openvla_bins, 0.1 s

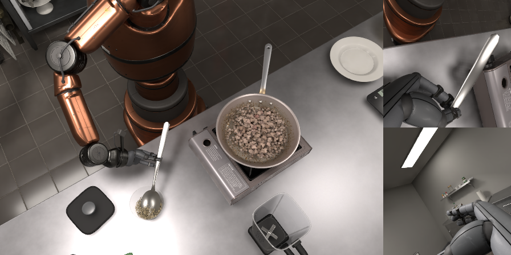R -703 -252 1030, 59 70 -41, -80 41 -44, 81, tips 13 -10 103, 18 89 104, 3 90 105, -11 90 102. L -110 105 1166, 98 22 2, 0 6 -100, 0, tips 13 -32 104, 17 -42 104, 6 -41 102, -11 -39 101. Camera 1190, -2 -45 -89

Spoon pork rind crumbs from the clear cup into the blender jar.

128 128 128 128 128 128 255 128 128 128 128 128 128 128 128 128 128 128 128 127 127 132 118 125 127 0 128 128 128 128 128 128 128 128 128 128 128 128
